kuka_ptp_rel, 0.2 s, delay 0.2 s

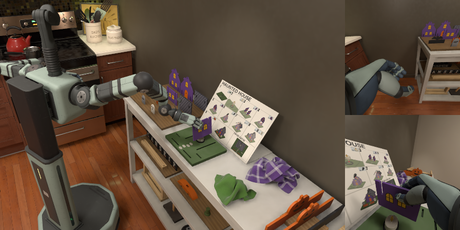R joints 148 57 -5 107 64 54 69, 424 -636 133, 63 -45 -64, -31 -89 32, 1, tips 13 36 104, 18 50 106, 4 49 104, -10 55 102. L joints 105 103 65 116 34 -19 -56, 405 330 80, 0 -70 -72, -100 0 0, 33, tips 13 -16 104, 18 -62 105, 3 -63 105, -10 -63 102. Torso joints 727. Base. Camera -637 -1173 943, 70 47 -54, 57 -82 3

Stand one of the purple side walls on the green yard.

R: PTP_REL {A1 -1.41, A2 0.36, A3 0.55, A4 -0.89, A5 -0.49, A6 -0.01, A7 -0.01}
R: GRIP(0.0)
L: PTP_REL {A1 0.01, A2 0.07, A3 0.04, A4 0.08, A5 0.04, A6 0.03, A7 0.00}
L: GRIP(33.7)
